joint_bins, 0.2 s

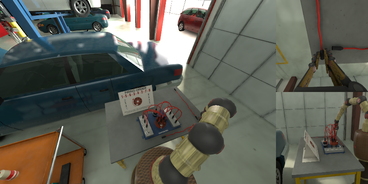R joints 67 39 44 60 -17 22 38, 287 -690 36, 1 -30 -95, 100 0 1, 17. Torso joints 384. Base. Camera 52 154 1010, 66 -22 -71, -32 -95 0

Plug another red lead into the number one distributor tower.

128 120 126 133 131 132 124 0 128 128 128 128
